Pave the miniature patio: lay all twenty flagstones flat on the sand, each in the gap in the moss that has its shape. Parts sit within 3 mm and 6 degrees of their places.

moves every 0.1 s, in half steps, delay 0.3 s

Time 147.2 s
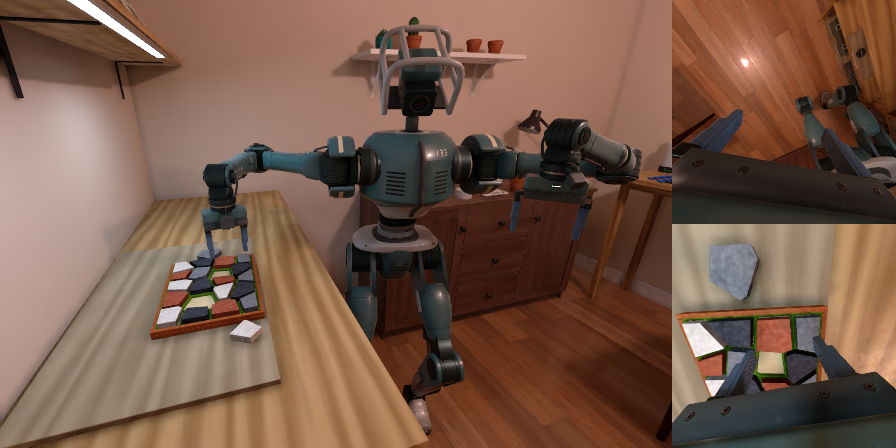C522 R426603454500600500588500547078e434549529 L618575417500600501409499542110e679543453

R443522550499480502500
R464522530501488503500
R485516514502494501500
R496508505
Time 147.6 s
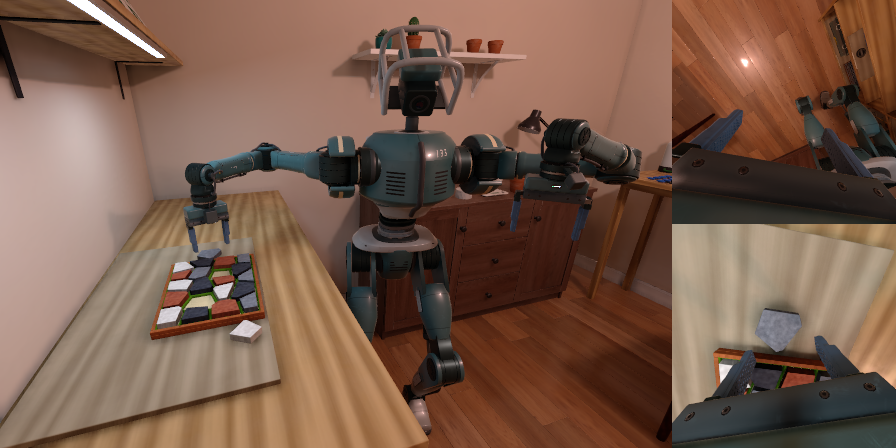C522 R406606472500600500576500565083e441550538 L618575417500600501409499542110e679543453

R500502500
hold
hold
hold
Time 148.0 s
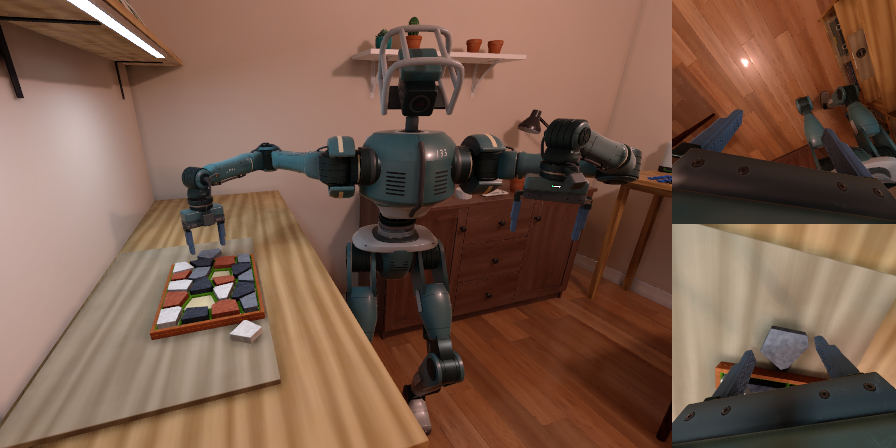C522 R403609475500600501573500568083e442550539 L618575417500600501409499542110e679543453

hold
R501508498
R501516496497500501500
R501516498
R500512500500500500492
hold
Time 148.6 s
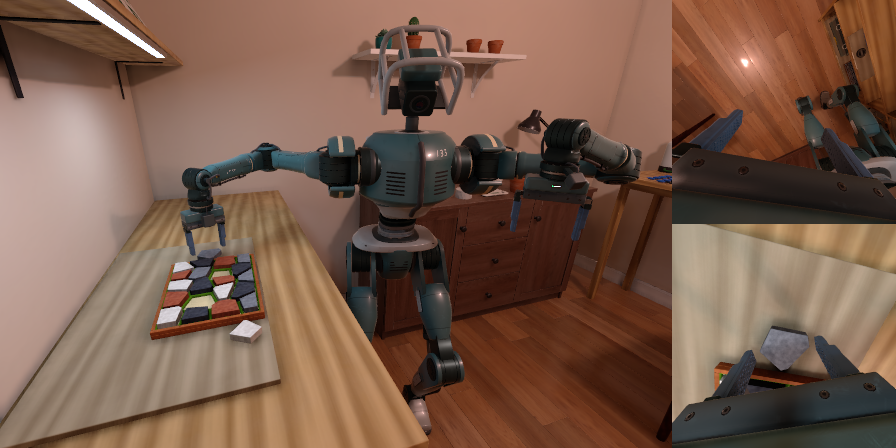C522 R403610474500600501573500568083e441550538 L618575417500600501409499542110e679543453

hold
R500502500500500500492
hold
hold
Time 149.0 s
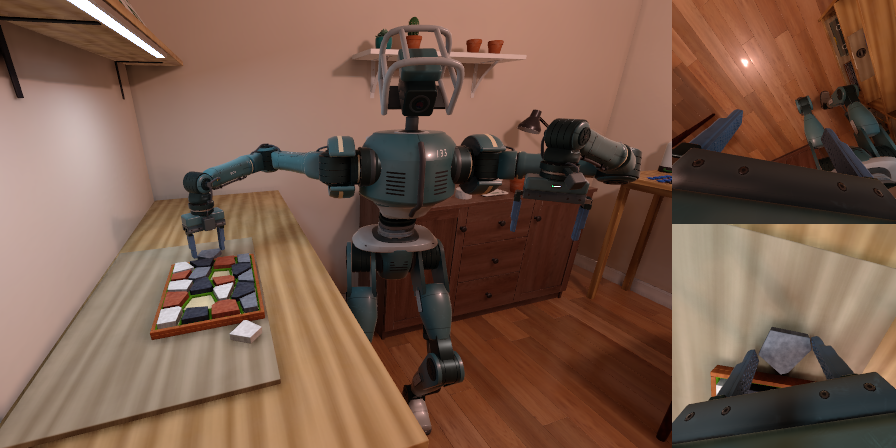C522 R403612474499600500573500568075e441551538 L618575417500600501409499542110e679543453

R500498500
R500484500500500500492
R501468498500502500500e500498500
R505458487500508500500e492498491
R509456467500518500500
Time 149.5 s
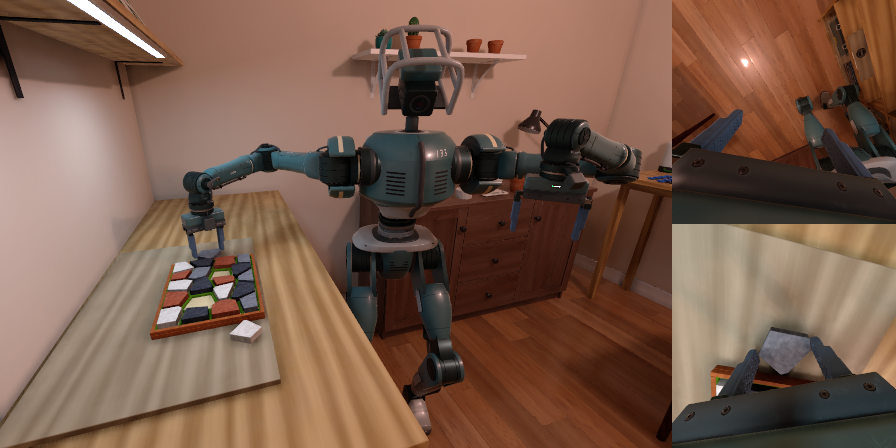C522 R403612474499600500573500568072e441551538 L618575417500600501409499542110e679543453

R519466439500534500500
R527480414500548500500
R531492398500556500500e453500429
R531498390500562500500e452506418
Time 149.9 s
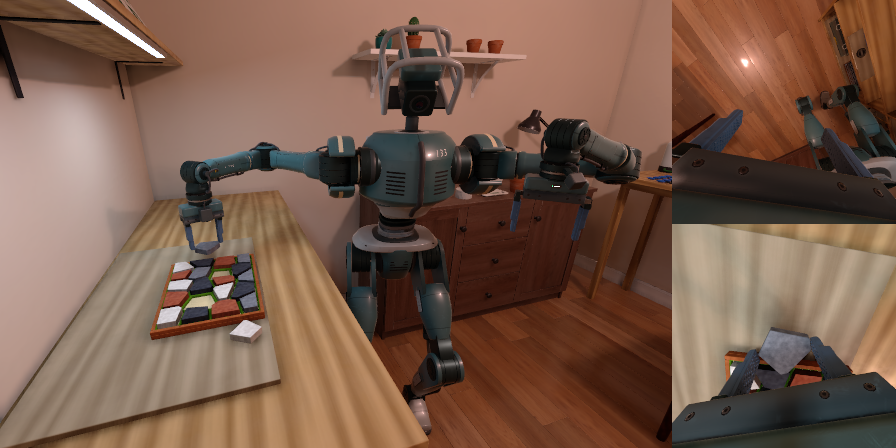C522 R404604471499600500578501563072e440550537 L618575417500600501409499542110e679543453

R531498390498564499500e457502409
R534498389498564499500e462500407
R536498388500564500500e469500400
R534500389499562502500e476500399
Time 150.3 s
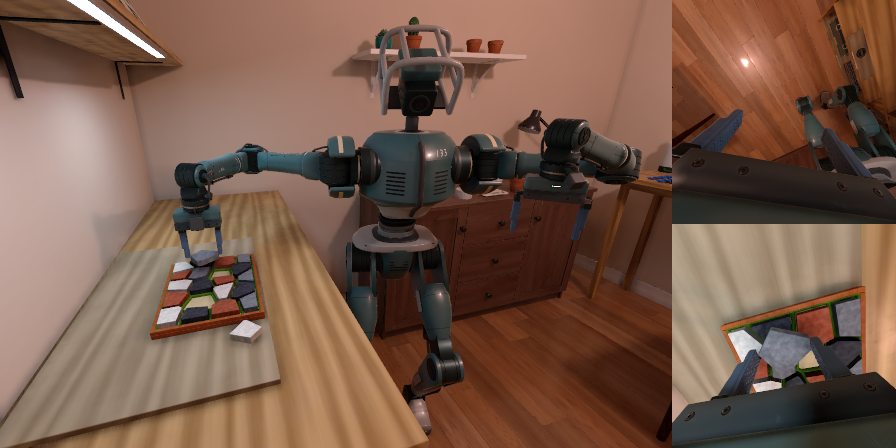C522 R410602450499600501596500526072e430549522 L618575417500600501409499542110e679543453

R531500397497560501500e485500402
R530500407498556499500e493502411
R521506431500540500500
R513512456500524500500
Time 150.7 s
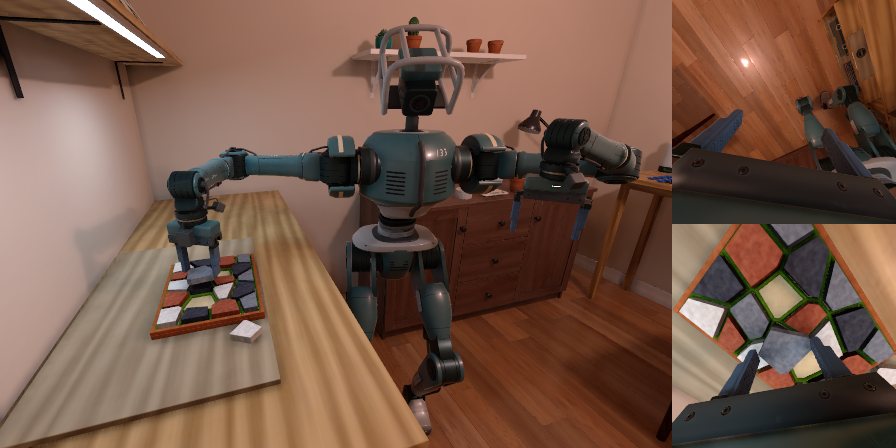C522 R418602425500600501598501479072e423549500 L618575417500600501409499542110e679543453

R504510482498512499500
R501506496
hold
hold
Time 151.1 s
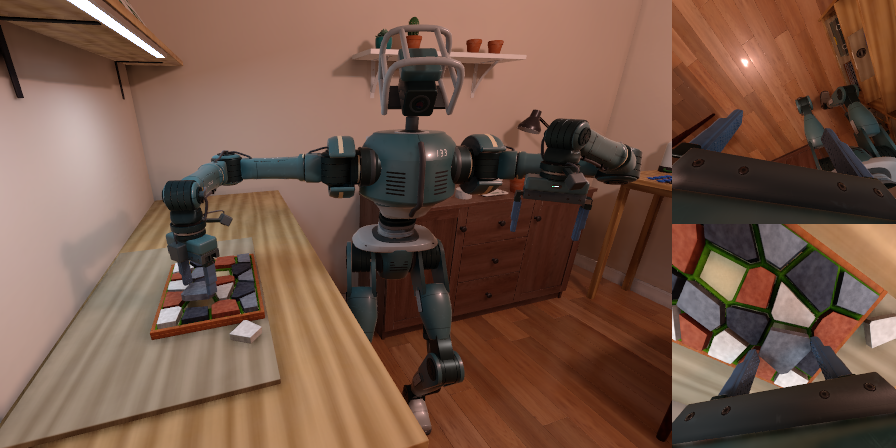C522 R423603409500600501586500449072e422549484 L618575417500600501409499542110e679543453

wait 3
R500506500
R500514500
R500516500
R500516500
